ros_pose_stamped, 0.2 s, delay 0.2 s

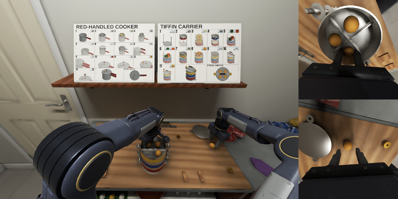R 513 -412 70, 0 0 -100, -97 -26 0, 47. L 450 6 134, 12 13 -98, -69 72 0, 33. Base. Head 0 31. Camera 63 -2 653, 86 0 -51, 0 -100 0
right_pose: {position: {x: 0.5126, y: -0.4125, z: 0.0696}, orientation: {x: 0.793, y: -0.609, z: 0.000, w: 0.000}}
right_gripper: {position: 0.0469}
left_pose: {position: {x: 0.4503, y: 0.0057, z: 0.1338}, orientation: {x: -0.372, y: 0.924, z: 0.035, w: 0.082}}
left_gripper: {position: 0.0326}
base: {forward: 0.0000, left: 0.0000, turn_left: 0.000}
head: {pan: 0.001, tilt: 0.537}

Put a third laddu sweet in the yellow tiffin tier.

left_pose: {position: {x: 0.4503, y: 0.0057, z: 0.1341}, orientation: {x: -0.372, y: 0.924, z: 0.034, w: 0.080}}
left_gripper: {position: 0.0376}
head: {pan: -0.002, tilt: 0.540}
